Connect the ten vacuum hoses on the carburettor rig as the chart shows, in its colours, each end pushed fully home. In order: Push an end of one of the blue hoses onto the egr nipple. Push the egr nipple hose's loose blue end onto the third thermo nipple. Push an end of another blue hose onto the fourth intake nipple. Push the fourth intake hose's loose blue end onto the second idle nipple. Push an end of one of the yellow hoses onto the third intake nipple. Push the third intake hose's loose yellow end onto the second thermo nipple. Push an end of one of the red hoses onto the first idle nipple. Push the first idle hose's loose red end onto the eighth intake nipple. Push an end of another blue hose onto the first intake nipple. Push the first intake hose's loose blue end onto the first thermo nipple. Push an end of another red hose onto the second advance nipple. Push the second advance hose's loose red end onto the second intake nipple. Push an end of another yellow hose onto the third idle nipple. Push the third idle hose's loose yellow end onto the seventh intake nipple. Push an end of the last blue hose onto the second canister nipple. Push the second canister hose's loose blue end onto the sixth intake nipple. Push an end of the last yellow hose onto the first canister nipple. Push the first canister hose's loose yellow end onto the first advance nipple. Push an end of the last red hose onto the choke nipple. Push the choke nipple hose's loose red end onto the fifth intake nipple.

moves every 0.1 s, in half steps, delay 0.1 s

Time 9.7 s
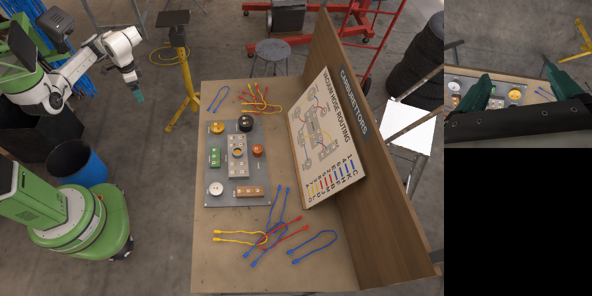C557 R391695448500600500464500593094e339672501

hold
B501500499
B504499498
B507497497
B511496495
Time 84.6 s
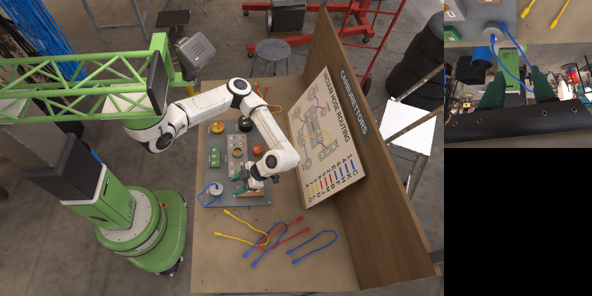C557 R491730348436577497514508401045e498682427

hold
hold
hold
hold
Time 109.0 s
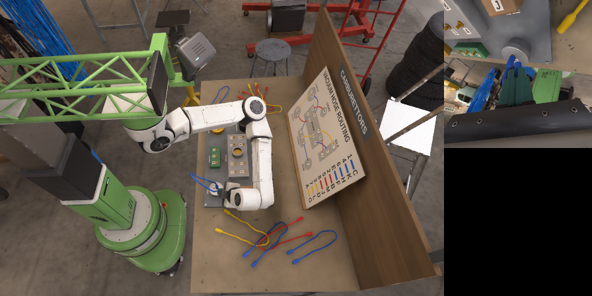C557 R476755357456578545486543411004e509685409

R493436571477478500500
R493458587476478501500e372470642
R491476594476478501500e345492632
R491492598476478501500e323516614
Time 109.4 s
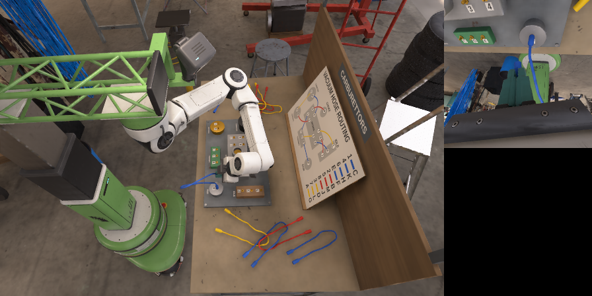C557 R475740371451584523501526404004e490675437

R491502601476478501500e321516586
R492516599477478502500e337506561
R494534588479478503500e371496537
R494554570482482506500e408508518
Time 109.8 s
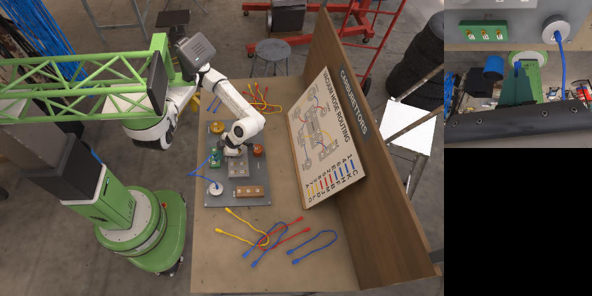C557 R474740391449586499517509402004e454677456

R495568542489488503500e448528503
R498572518494494501500e479538496
R501562506
R501544503
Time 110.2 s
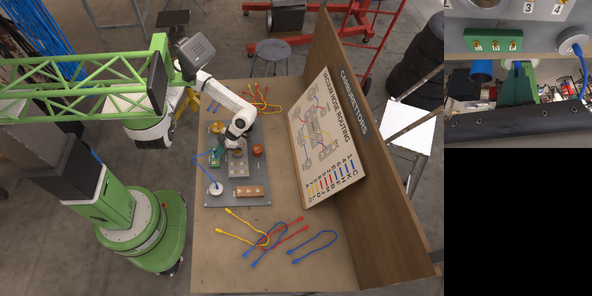C557 R473754401447584485527500404004e441681458

R500522500
hold
hold
hold
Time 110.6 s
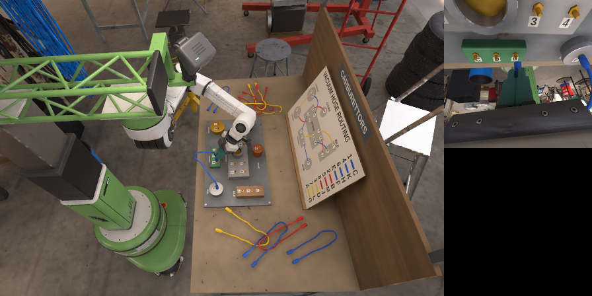C557 R473760402447584485527500404004e441685457

hold
hold
R501498498
hold
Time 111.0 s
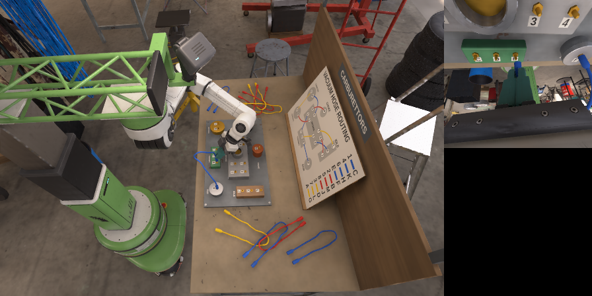C557 R473760402447584485527500404004e441685457

R500498500
hold
hold
hold
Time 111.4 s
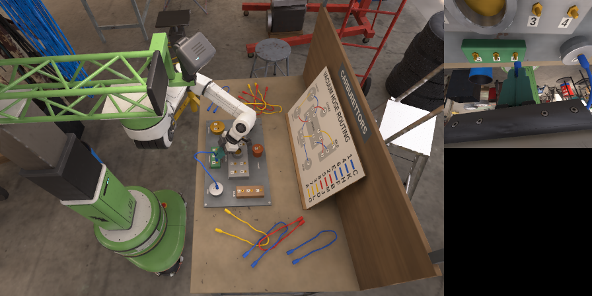C557 R473759402447584485527500404004e441685457

hold
hold
hold
hold
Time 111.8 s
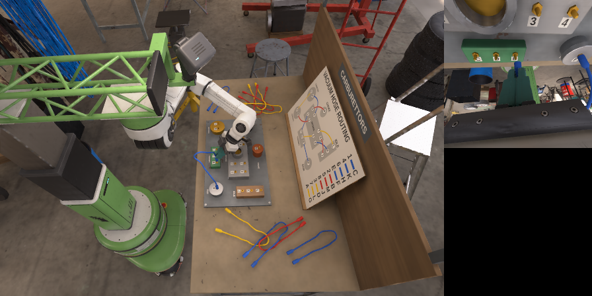C557 R473759402447584485527500404004e441685457

hold
hold
hold
hold
